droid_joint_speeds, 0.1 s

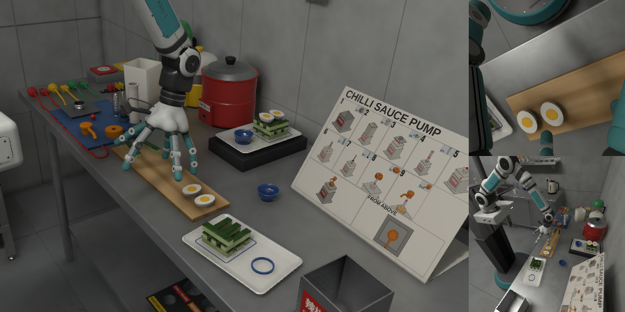R joints 0 47 103 -1 48 -1, 504 0 108, -31 -2 -95, 95 3 -31, 158, tips 0 -90 147, 112 -37 129, 53 73 146, -53 73 146, -111 -36 131. Torso joints 815. Camera -75 -787 672, 64 60 -48, 70 -71 5

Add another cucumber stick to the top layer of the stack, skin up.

[-0.46, 0.24, -0.42, 0.19, 0.18, 0.35, 0.00, 0.000, 0.000, 0.000, 0.000, 0.000, 0.000, 0.000, 0.000, 0.000, 0.000, 0.000, 0.000, 0.000, 0.000, 0.000, 0.000]
